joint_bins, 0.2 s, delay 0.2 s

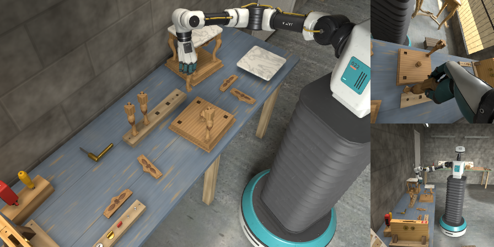R joints 16 69 83 91 -97 -80, 370 -556 282, -1 -23 -97, 23 95 -22, 26, tips 16 25 124, 22 66 126, 5 67 126, -12 59 122, -27 61 109. Torso joints 457. Base. Camera 955 359 1268, -32 -52 -79, -85 53 0

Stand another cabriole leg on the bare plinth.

120 133 127 143 125 98 29 128 128 128 128 128 128 128 128 128 128 128 128 128 128 128 128 128 128 128
